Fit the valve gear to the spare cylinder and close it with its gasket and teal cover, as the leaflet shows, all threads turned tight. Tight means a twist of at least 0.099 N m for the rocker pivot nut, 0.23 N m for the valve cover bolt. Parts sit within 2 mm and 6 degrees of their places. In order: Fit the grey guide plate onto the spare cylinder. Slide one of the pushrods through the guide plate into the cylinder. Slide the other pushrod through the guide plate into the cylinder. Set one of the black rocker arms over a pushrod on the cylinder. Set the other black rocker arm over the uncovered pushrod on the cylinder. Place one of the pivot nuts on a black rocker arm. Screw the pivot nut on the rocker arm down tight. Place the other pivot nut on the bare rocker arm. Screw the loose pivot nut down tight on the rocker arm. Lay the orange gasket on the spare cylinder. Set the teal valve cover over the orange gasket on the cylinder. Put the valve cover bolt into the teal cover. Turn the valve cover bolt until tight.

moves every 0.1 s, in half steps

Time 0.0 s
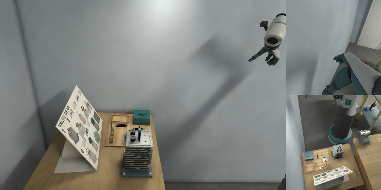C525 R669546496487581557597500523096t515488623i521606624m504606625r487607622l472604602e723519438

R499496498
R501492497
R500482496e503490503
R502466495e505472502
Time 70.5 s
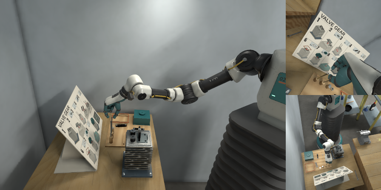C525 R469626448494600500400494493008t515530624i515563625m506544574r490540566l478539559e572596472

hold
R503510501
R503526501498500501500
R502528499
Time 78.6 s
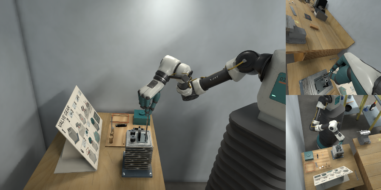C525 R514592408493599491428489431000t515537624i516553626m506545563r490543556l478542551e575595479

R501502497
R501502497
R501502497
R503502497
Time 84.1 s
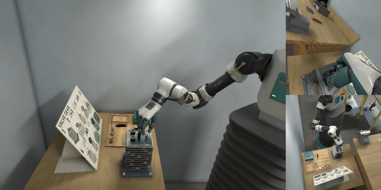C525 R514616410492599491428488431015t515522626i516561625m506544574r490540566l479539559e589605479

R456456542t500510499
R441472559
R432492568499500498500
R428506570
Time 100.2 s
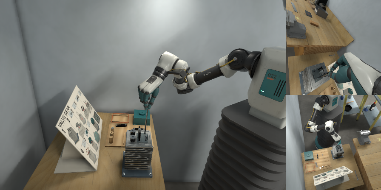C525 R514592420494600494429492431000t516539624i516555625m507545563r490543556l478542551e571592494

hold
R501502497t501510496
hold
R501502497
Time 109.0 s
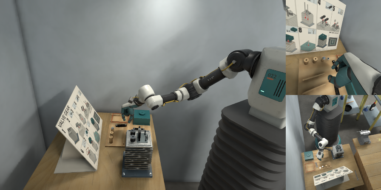C525 R488645470496599485422506563011t515528624i515566625m507544575r490540566l478539560e585601496

R494524536503538501500
R496524534503538501500
R496524534503540503500
R496522536501540504500
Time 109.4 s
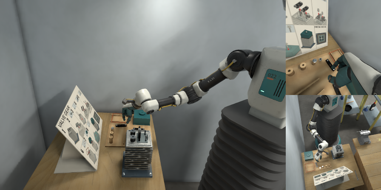C525 R487651478491599488444504582011t515528624i515566625m507544575r490540566l478539560e584604490

R496522536501538504500
R498522535503538503500
R500524534503538503500
R498522535504538505500
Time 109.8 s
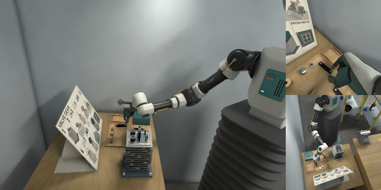C525 R486657486485599493468502595011t515528624i515566625m507544575r490540566l478539560e581606484

R499520532504536505500
R501510519503522503500
hold
hold
hold
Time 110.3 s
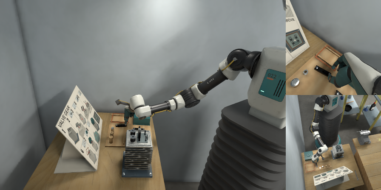C525 R485659490483598497481500598011t515528624i515566625m507544575r490540566l478539560e579606480

hold
R497512499500500496500
R493528498503500490500
R495528498
R497520499500500496500
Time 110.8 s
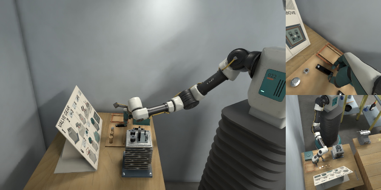C525 R484664490487599498481500598011t515528624i515566625m507544575r490540566l478539560e576606475

R500516500
R500512500
R502504499
hold
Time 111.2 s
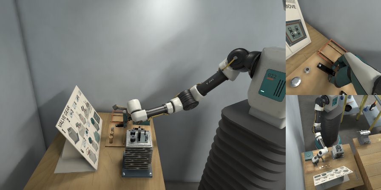C525 R484667490488599497482500598011t515528624i515565625m507544575r490540566l478539560e575606473

hold
Rt500505500i500496500
hold
Ri500496500
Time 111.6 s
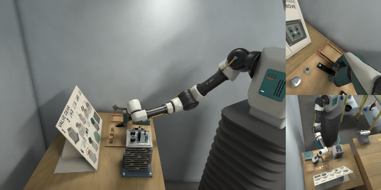C525 R484667490488599497481500598007t515532624i515563625m507544575r490540566l478539560e575606473

Rt500504500i501495500
Rt500499500i500497500
Rt501510497i502490497m500500498r500500499l501501499
Rt502522491i503480491m500500497r500500497l501500497
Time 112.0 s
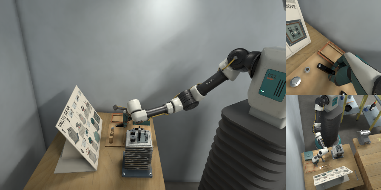C525 R484667490488599497481500598004t515532624i516560626m507544574r490540566l479539560e575606473

Rt503530486i505473486m500500497l501500497
Rm500500497r500500497l501500497
Rt504528488i505473487m500500497r500500497l501501497
Rm500500497
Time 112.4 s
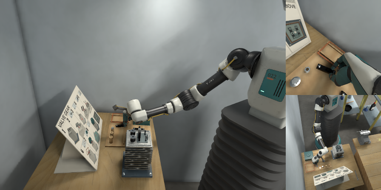C525 R484667490488599497482500598001t514535623i517560625m507544570r490540562l479539556e575606473

Ri504472486m500500497r500500497l500500498
Rt505528488m500500497l500500498
Ri504472487m500500497r500501497l500500498
hold
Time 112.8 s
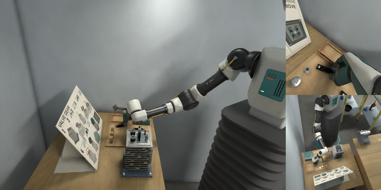C525 R484667490488599497482500598002t514535623i517559625m507544566r490540559l479540553e575606473

Rt506528488m500500497r500501498l500501498
hold
hold
R500476496i505472486m500501499r500501499l500501499
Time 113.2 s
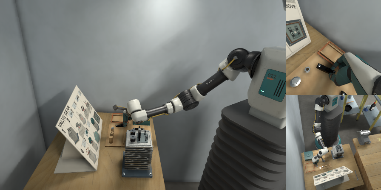C525 R484667490488599497481500598002t515535623i516560625m507544563r490541557l478541551e575606473

R498456488
R491440471
R485430454
R479422437
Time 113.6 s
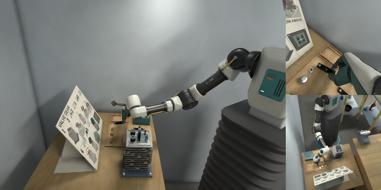C525 R482656484488599497481500598002t516535624i516559625m507545563r490542556l478542551e573605473

R476420430
R475422428r499501499
R473420429
R476422430
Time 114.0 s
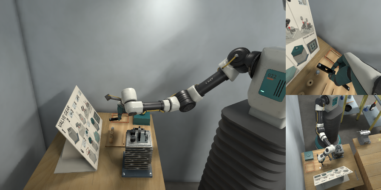C525 R477640470488599498482500598002t516535624i516559625m507545563r490543556l478542550e566602461

R476420430
R477422432
R476422430
R476422430
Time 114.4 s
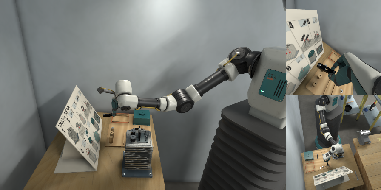C525 R471624455488599498482500598002t516535624i516559625m507545563r490543556l478542550e559595447

R476422430
R476422430
R479426433
R489450459
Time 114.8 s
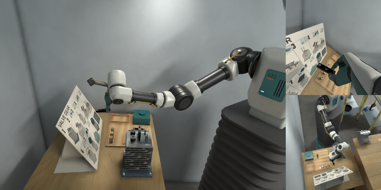C525 R465609440489599498482500598002t516535624i516559625m507545563r490543556l478542550e552583433

R499480485
R503496501t503528488
hold
B499500500
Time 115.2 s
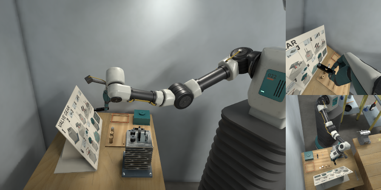C525 R465607438489599498482500598002t516535624i516559625m507545563r490543556l478542550e551581432

B493505500
B481512500
B468520501
B458525501
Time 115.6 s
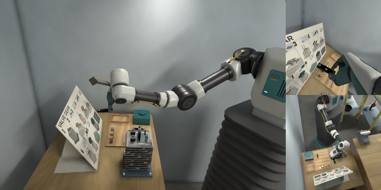C525 R472608438489599498481500598002t516535624i516559625m507545563r490543556l478542550e560582432

B454528500
B455528500
B462523501
B473516501
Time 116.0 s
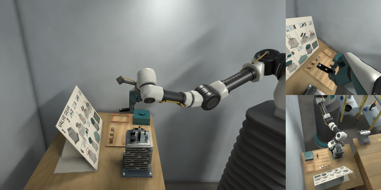C525 R498606439488599497481500598002t516535624i516559625m507545563r490543556l478542550e582581433

B486509500
Rt502527488
hold
hold
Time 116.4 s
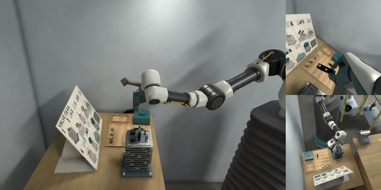C525 R499607439489599497481500598002t515535624i516559625m507545563r490543556l478542550e586580433

hold
hold
hold
hold
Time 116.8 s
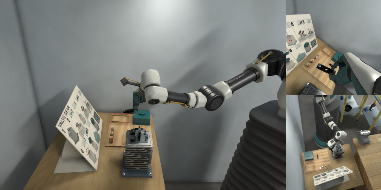C525 R500607439488599497481500598002t515535624i516559625m507545563r490543556l478542550e586581433

hold
hold
hold
R521500460500504500500
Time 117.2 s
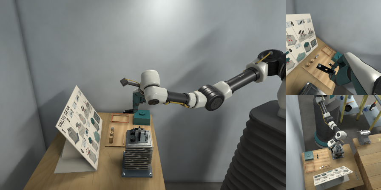C525 R500607439489599497481500598002t515535624i516559625m507545563r490543556l478542550e586581433

R540504419500510500500
R548508394500512500500
R545508398501510502500
R544514402500510500500
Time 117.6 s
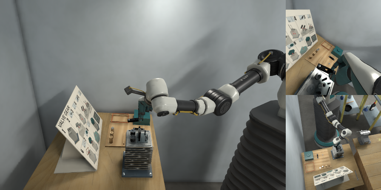C525 R508609420488599498488500599002t515535624i516559625m507545563r490543556l478542550e591581421

R542518412500510500500
R526512445500506500500
R512502481
hold
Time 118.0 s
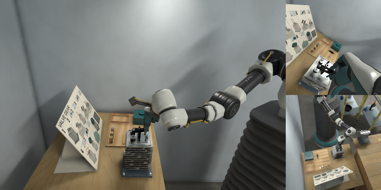C525 R514612408488599499493500600002t515535624i516559625m507545563r490543556l478542550e594579414

R503496501
hold
R504498499500502504500
R506500498501502508500
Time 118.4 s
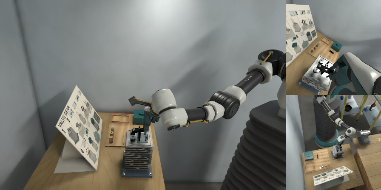C525 R513613408487599499494500600002t515535624i516559625m507545563r490543556l478542550e595579414

R506502498502502510500
R504502499502502512500
R504502499502502512500
R506502498502502510500
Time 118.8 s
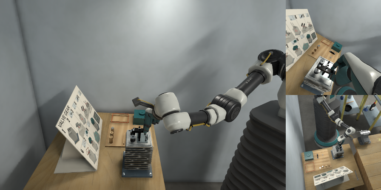C525 R513614408479598501495498600002t515535624i516559625m507545563r490543556l478542550e597583414

R506502498502502510500
R504502499503502507500
R504506500
R504508500
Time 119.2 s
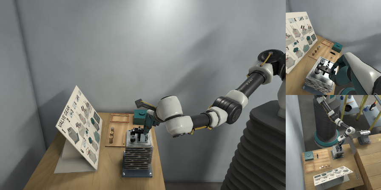C525 R514615408475597502496497600002t515535624i516559625m507545563r490543556l478542550e599585414

hold
hold
hold
hold
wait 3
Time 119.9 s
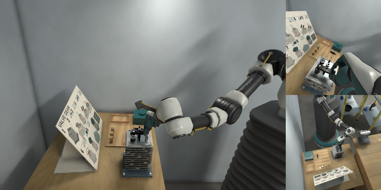C525 R514616408475597502496497600002t515535624i516559625m507545563r490543556l478542550e599585414

hold
R504498499
R504500499
R504502499
hold
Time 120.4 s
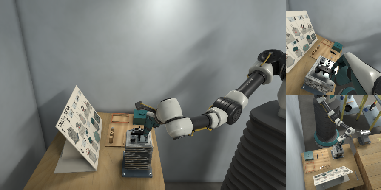C525 R514617408475597502496497600002t515535624i516559625m507545563r490543556l478542550e599586414

R502500499
R503502501
R503504501
R504504500
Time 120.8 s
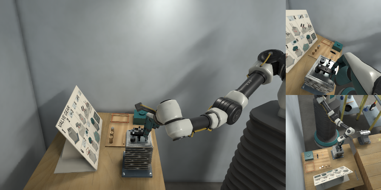C525 R514618408475597502496497600002t515535624i516559625m507545563r490543556l478542550e599586414

R504504499
R504504499
R502504499
R502504499
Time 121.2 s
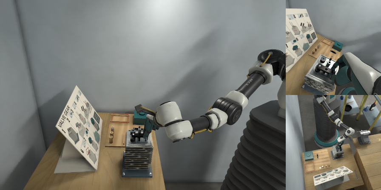C525 R514620408475597502496497600002t515535624i516559625m507545563r490543556l478542550e599586414

hold
hold
R504496500t503521492i504478491
Rt501507498i501492498
Rt500499500i500501500
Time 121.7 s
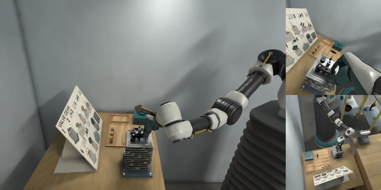C525 R514620408475597502496497600003t515535624i516560625m507545563r490543556l478542550e599586414

Rt500497500i500503500
Rt500496500i500504500
hold
Rt500497500m500500502r500499501l500499501
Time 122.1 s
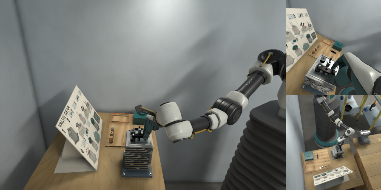C525 R514621408475597502496497600009t515530624i516564626m507545563r490543556l478542550e599586414

Rm500501504r500499502l500499503
Ri500501500m500499505r500500505l501498506
Rm499498507r500499504l500500504
Rt500499501m499499506r500498507l500500502
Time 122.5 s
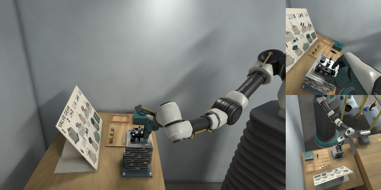C525 R514621408475597502496497600011t515529624i516565626m507544569r490542560l478540555e599586414

Rm500500505r500499505l500500502
Rm500500502r500500504
R504494499m500500502r500500502
R506480500l501500502
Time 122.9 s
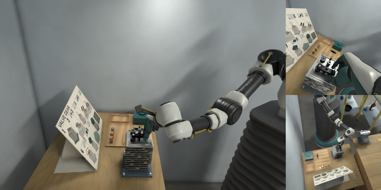C525 R514620408475597502496497600012t515528625i516566626m506544573r490540565l478540557e599586414

R509466501
R514456508
R517454522499500503500l500499501
R515470550500502504500
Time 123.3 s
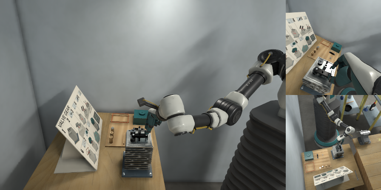C525 R516613410474597502496497600012t515528625i516566626m506544574r490540566l479540559e600588415

R512492577500502504500
R507510593498502507500
R505522599498502507500
R505540592500502506500
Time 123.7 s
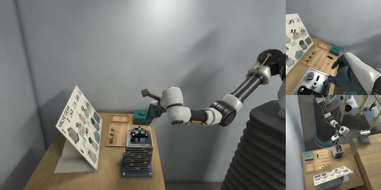C525 R517614428470595501498498600012t515528625i516566626m506544574r490540566l478539559e602598429

R506554583500500506500
R505564581500500506500
R505568581500502506500
R504568580498502507500
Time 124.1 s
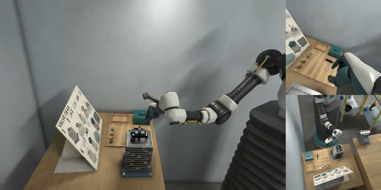C525 R517628446466594501499498600012t515528625i516566626m506544574r490540566l478539559e607606445

R506566579
R506566579500500504500
R504566580500502506500
R504566580498502507500
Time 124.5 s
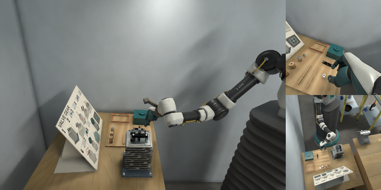C525 R517643463462593501499499600012t515528625i516566626m506544574r490540566l478539559e612610460

R504566580498502507500
R505566577500500506500
R506562573500500506500
R504538545
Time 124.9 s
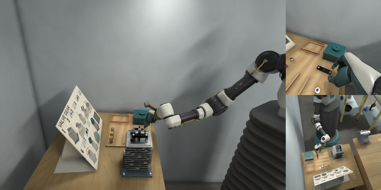C525 R517658480458591500500500600012t515528625i516566626m506544574r490540566l478539559e616610472

hold
R502496499
hold
R501498497
